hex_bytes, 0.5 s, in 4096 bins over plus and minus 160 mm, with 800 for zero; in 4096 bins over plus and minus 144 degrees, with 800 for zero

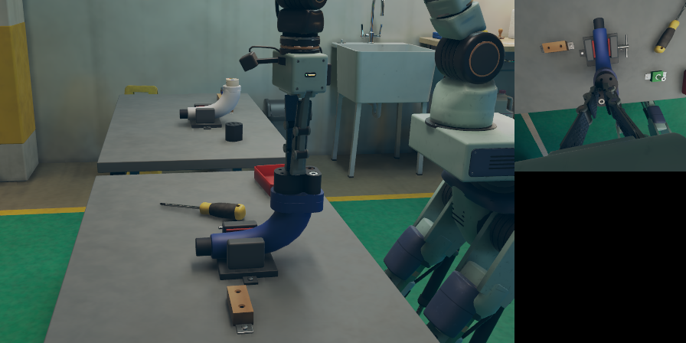R 70 284 950, 0 100 0, -31 0 95, 14. Base. Camera 476, 1 30 95, 100 -2 0

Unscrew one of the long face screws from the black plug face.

8017FD803803803B72E49800800800
